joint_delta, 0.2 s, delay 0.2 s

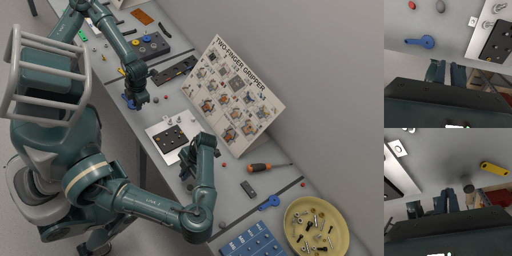R joints 116 59 -123 115 -69 87 -130, 348 -273 849, -30 0 -96, -1 -100 0, 6. L joints 122 24 -111 119 -67 71 -96, 342 55 904, 0 0 -100, -2 -100 0, 13. Torso joints 277. Base. Camera -42 -629 1995, 39 38 -84, 81 -57 13

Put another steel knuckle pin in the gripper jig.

R447337552356553490510494 L501500500500500500500500 B500500500
